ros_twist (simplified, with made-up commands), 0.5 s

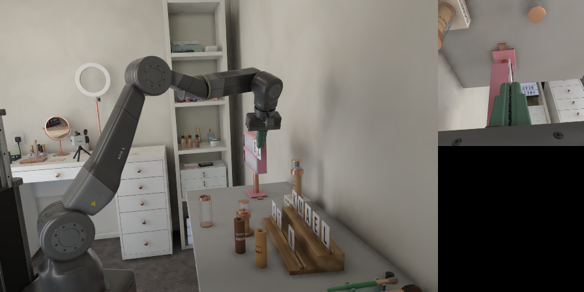R 529 456 247, -13 42 -90, -96 -29 0, 1. Base. Camera 552 -657 457, -15 97 -19, 99 14 -5

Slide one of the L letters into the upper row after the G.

twist: {linear: {x: -0.015, y: 0.054, z: 0.001}, angular: {x: 0.00, y: 0.00, z: 0.00}}
gripper: {position: 0.000}
cmd_vel: {linear: {x: 0.000, y: 0.000}, angular: {z: 0.000}}
